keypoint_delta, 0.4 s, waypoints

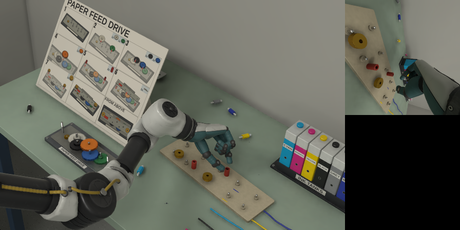R 179 973 1009, 56 71 -44, 64 -3 77, 9, tips 15 29 125, 16 63 125, 6 44 75, -10 41 66, -21 39 60. Base. Camera 1042, 3 63 78, 100 -5 0

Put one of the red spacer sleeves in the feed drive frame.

R503500508522499525509500523i500500500m500500500r500500501l500500501 B500500500
